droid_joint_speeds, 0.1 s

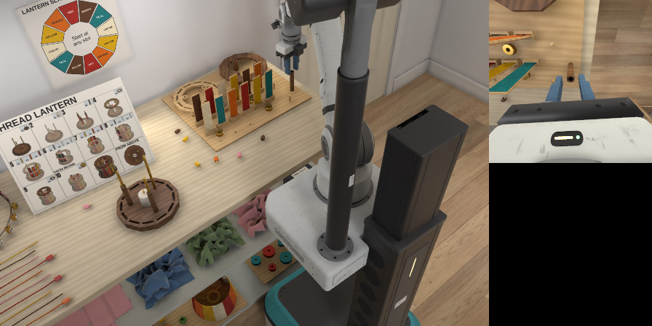R joints 24 41 91 0 48 -32, 598 -241 109, 0 0 -100, 13 -99 0, 30. Torso joints 505. Base. Camera -519 619 1092, 61 -33 -72, -56 -83 -9

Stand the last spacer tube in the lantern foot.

[0.00, 0.07, 0.00, 0.00, -0.07, 0.00, 0.72, 0.000, 0.000, 0.000, 0.00]
